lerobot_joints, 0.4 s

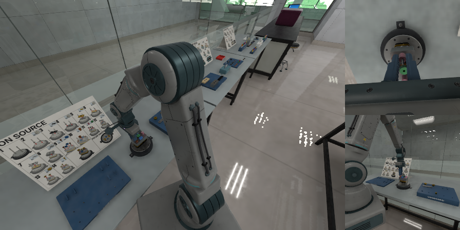R joints -9 18 18 120 -9 42 -88, 441 172 129, 1 0 -100, 87 50 1, 13. Torso joints 534. Base. Camera -1 120 698, 65 -26 -71, -37 -93 0
{"j1.pos": -9.3, "j2.pos": 18.4, "j3.pos": 17.5, "j4.pos": 119.8, "j5.pos": -8.6, "j6.pos": 42.3, "j7.pos": -87.7, "grip.pos": 12, "t1.pos": 534.0, "forward.pos": 0.0, "left.pos": 0.0, "turn_left.pos": 0.0}

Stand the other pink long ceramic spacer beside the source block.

{"j1.pos": -9.5, "j2.pos": 19.2, "j3.pos": 17.4, "j4.pos": 120.1, "j5.pos": -9.0, "j6.pos": 41.3, "j7.pos": -87.4, "grip.pos": 7, "t1.pos": 534.0, "forward.pos": 0.1, "left.pos": 0.0, "turn_left.pos": 0.0}
